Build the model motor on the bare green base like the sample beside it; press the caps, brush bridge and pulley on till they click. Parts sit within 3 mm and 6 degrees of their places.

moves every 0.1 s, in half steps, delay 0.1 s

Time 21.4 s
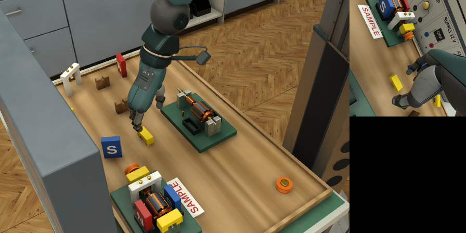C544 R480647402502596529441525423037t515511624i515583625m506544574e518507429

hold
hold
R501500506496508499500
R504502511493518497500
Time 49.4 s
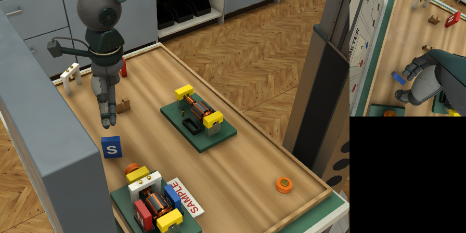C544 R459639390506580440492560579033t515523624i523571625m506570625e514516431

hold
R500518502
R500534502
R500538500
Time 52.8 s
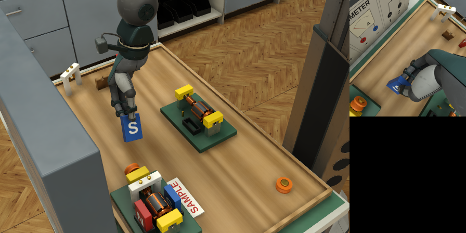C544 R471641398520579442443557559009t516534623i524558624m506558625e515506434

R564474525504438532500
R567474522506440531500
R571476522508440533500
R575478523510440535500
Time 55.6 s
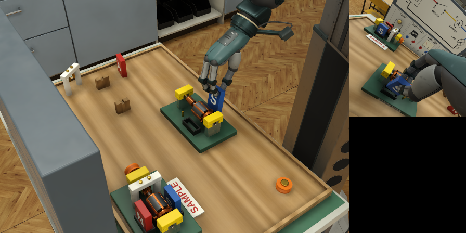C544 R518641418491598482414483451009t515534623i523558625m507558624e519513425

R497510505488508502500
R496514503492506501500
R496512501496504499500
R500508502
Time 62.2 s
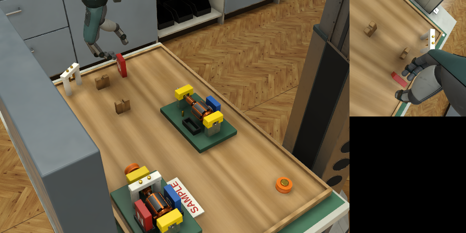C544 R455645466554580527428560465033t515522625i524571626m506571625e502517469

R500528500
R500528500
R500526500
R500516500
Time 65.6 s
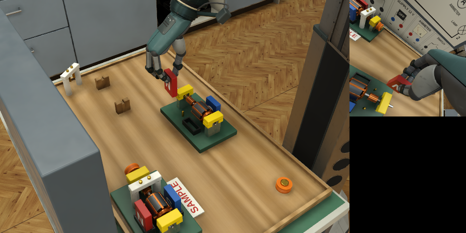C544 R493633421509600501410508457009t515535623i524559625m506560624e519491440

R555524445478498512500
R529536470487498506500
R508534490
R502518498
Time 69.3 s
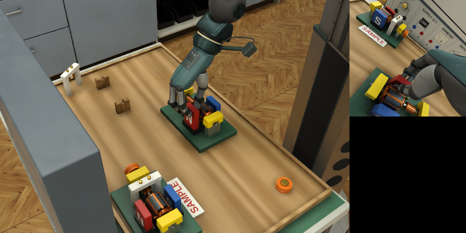C544 R503647409509600497414507449009t515536623i524560625m506560625e520505427

Rt500497500i500503500m500503500
Rt500494500i500504500m500504500
Rt500491501i500505500m500505500
Rt499489501i500505500m500505500
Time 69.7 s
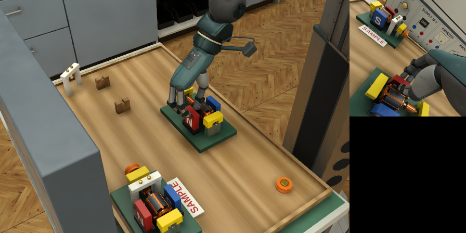C544 R504647409509600497414507449014t516535623i524564625m506564625e520505427

Rt499488502i500503500m500502500
Rt499487502
Rt499487502
R503500504t499486502
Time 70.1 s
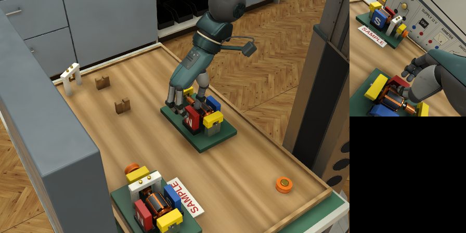C544 R503646408509600497414506449021t516531623i524567625m506568625e520504427

R503490504t499486502
R503478504t499487502
R500474500
R500476500t500504500
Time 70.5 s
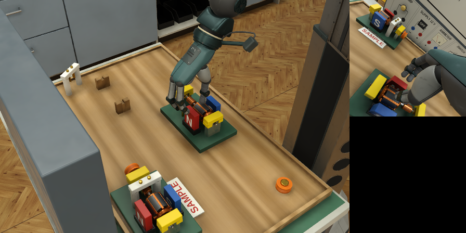C544 R504644409509600498414507449033t515519625i524567625m506567625e521502428

R500486500t500508500
Rt501509499
hold
hold
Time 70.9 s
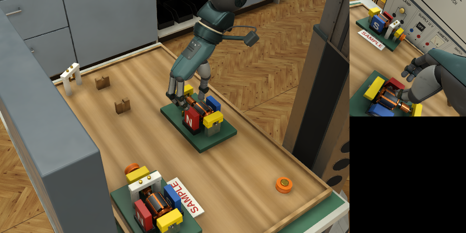C544 R504641409509600497414507449027t515525625i524567625m506567625e522499428

R500498500t500501500
R500496500
R500486500
R500474500
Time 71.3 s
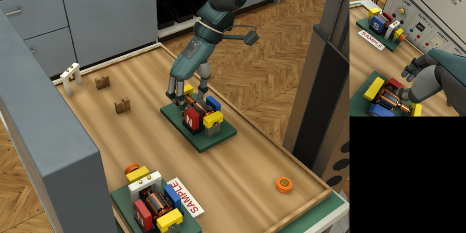C544 R504640409509600497414507449026t515526624i524567625m506567625e522498428

R500480500
hold
hold
hold
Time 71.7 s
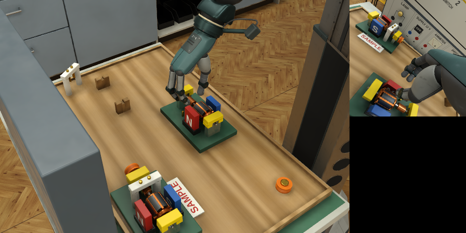C544 R504637409509600497414507449026t515526624i524567625m506567625e523495429

R500498500
Re503498504
hold
Re507500505
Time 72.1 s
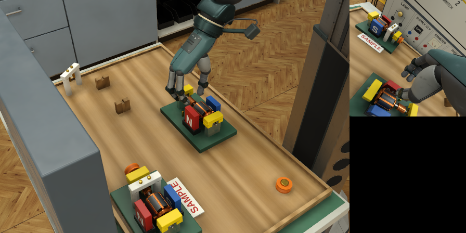C544 R504637409509600497414507449026t515526624i524567625m506567625e524495429

Re510498508
Re512498510
Re512498510
R500498500e514498512
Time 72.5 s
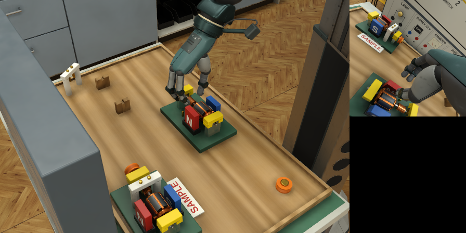C544 R504637409509600497414507449026t515526624i524567625m506567625e525495431

Re517500513
Re519500515
Re521502516
Re524502518
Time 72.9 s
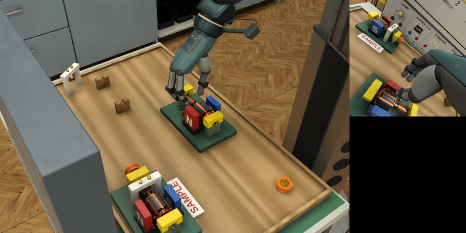C544 R504637409509600497414507449026t515526624i524567625m506567625e529495433

Re526502520
Re526504520
Re526504520
Re526506520
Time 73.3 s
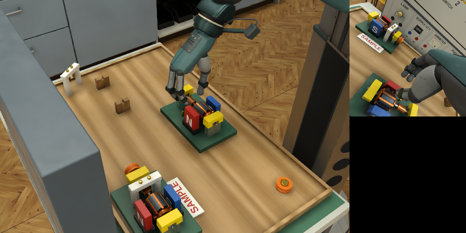C544 R504637409509600497414506449026t515526624i524567625m506567625e534496437

Re526508522
Re528508521
Re528510521
Re528510521
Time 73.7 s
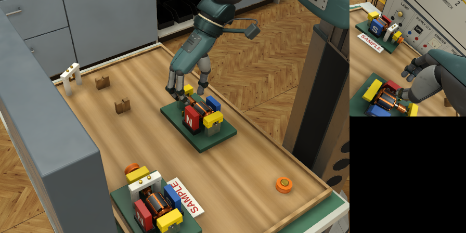C544 R504637409509600497414507449026t515526624i524567625m506567625e540498442

Re528512521
Re528512521
Re524512518
R500502500e519510515
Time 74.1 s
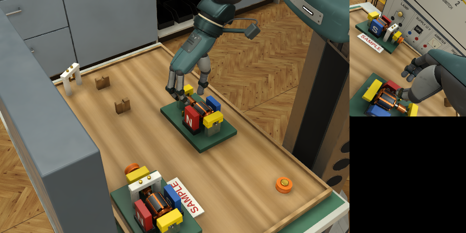C544 R504637409509600497414507449026t515526624i524567625m506567625e546500446

Re514510512
hold
Re507504507
hold
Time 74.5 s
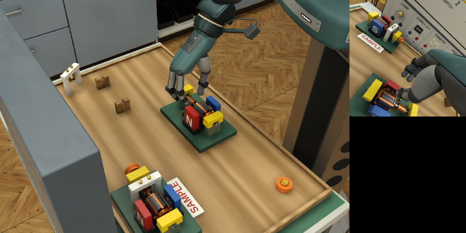C544 R504637409509600497414507449026t515526624i524567625m506567625e550502449

hold
hold
hold
R474498513510496498500t500491500i500508500m500509500
R445494524518490499500t500479500i500520500m500521500
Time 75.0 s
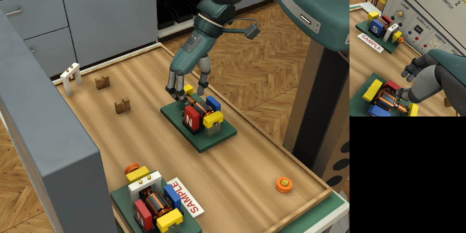C544 R504637409509600497414507449026t515526624i524567625m506567625e550502449

R425492534522488496500t500468500i500531500m500531500
R413490538524486496500m500525500
R410490541525484493500
R408492543523482492500
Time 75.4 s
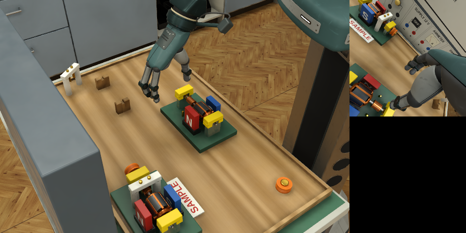C544 R489635415512598513419517444082t515499625i524596626m506595626e545504452

R409492545521482490500
R409492545518482489500
R411492545518482489500
R411494545516480487500
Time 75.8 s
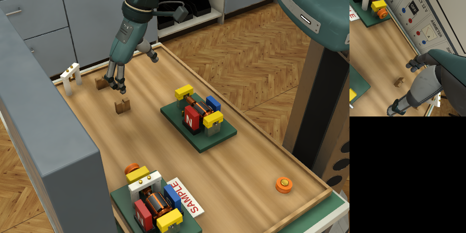C544 R470633425516594531429533438091t515493624i524599625m506600625e535510454

R411494545514480487500
R411496545512480486500
R410496543512480486500
R410498543509480484500
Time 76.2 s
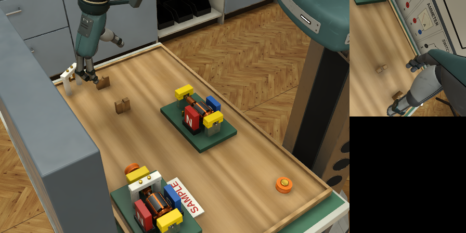C544 R451632435520588544443547433091t515493624i524599625m506600625e523521456

R410500543507480484500
R412502542505480485500
R423506536504484487500
R442512529502488489500
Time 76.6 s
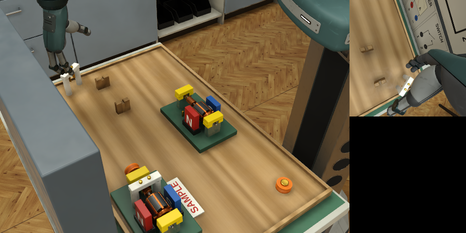C544 R432631444524582552460558429091t515493624i524599625m506600625e509541458

R468508516501492496500
R489502504
hold
hold
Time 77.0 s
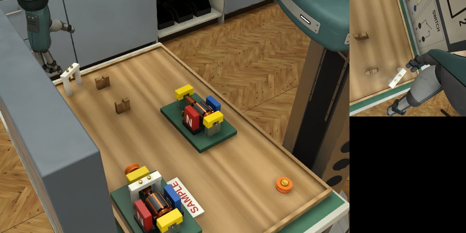C544 R425633449525580555468560427091t515493624i524599625m506600625e504558459

hold
hold
hold
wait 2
R500516500
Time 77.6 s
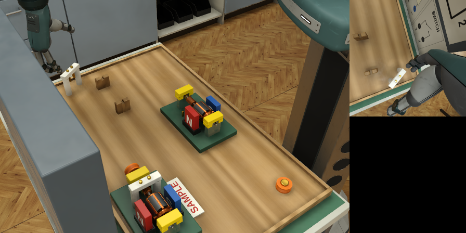C544 R425633448524580555467560427091t515493624i524599625m506600625e504558459

R500532498
R500538498
R500534500
R500530502
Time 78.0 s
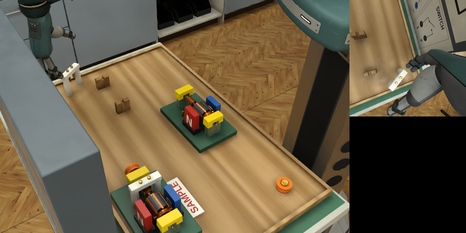C544 R424638448524580555467560427091t515493624i524599625m506600625e503561459

R500530500
R500532500
R500532500
R500532500
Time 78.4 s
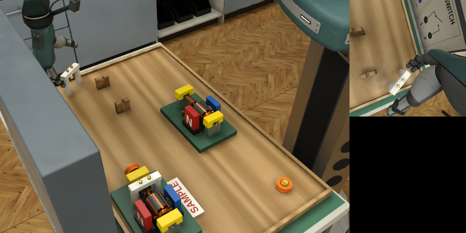C544 R424645448524580555467560427091t515493624i524599625m506600625e503565459

R498530500
R500530500
R500528500
R500518500
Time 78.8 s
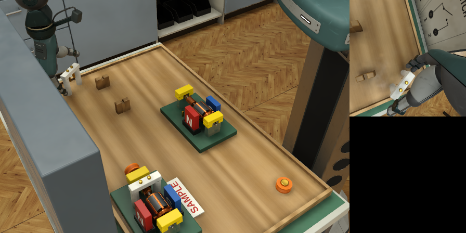C544 R424651448524580555467560427091t515493624i524599625m506600625e502570459

hold
hold
hold
Rt500512500i500488500m500488500
hold
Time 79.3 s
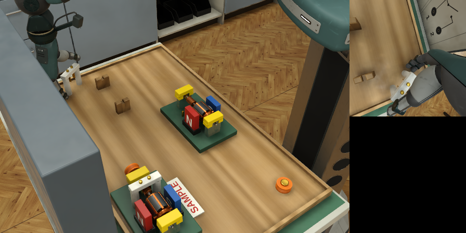C544 R424654448524580555467560427091t515493624i524599625m506600625e502572459

Rt500511500m500489500
Rt500499500i500503500m500503500
Rt500502501i499502501m500504500
hold
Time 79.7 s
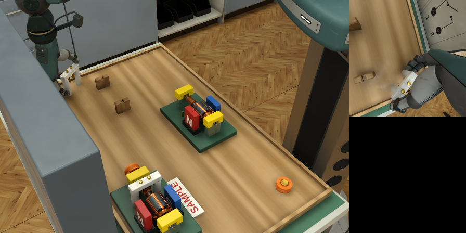C544 R424654448524580555467560427073t515501624i524590625m506589626e502572459

R502486500t500509500i499495500m500495499
R504460499t500509500i500494500
R519446492500504500500m500495500
R548452483500510500500t500506500i500495500m500496500
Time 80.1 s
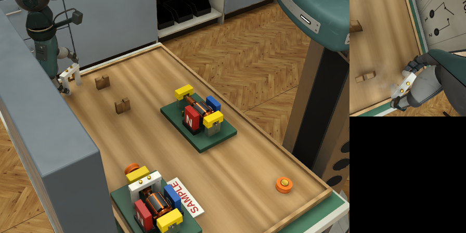C544 R425650448524580555467560427066t515507625i523589626m506589625e502568459

R569462477500514502500t500498499i500502499m500500501
R550478483500510502500t500496499i500501499m500500501
R519494494500504500500m500501500
hold
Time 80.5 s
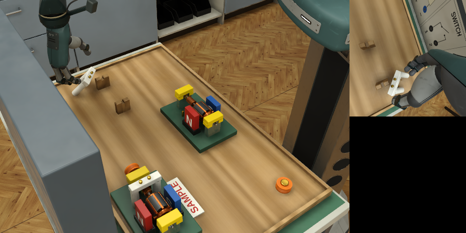C544 R436642444527581553461559429063t515509624i523587625m506587626e508546457

Rt500499500
hold
R500498500498504502500t500493500i500507500m500507500
R498500502497518509500t500487500i500513500m500513500
